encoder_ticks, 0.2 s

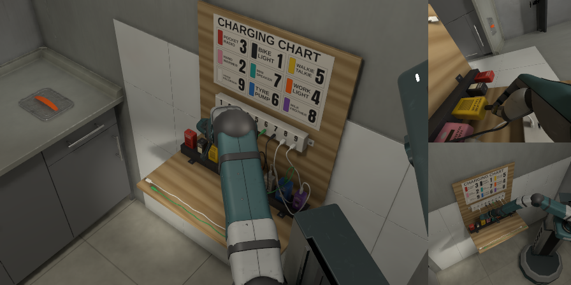R joints 99 61 75 -10 -42, -72 -740 997, -46 -30 -84, 39 -91 12, 0, tips 14 41 123, 17 51 125, 7 45 63. Torso joints 784. Base. Camera 241 335 1989, -21 -71 -67, -96 28 0
3177,2746,2903,1938,1572,0,14,41,123,17,51,125,7,45,63,784,0,0,2048

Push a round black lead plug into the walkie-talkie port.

3178,2752,2900,1940,1572,0,17,55,118,19,36,118,7,45,63,784,0,0,2048
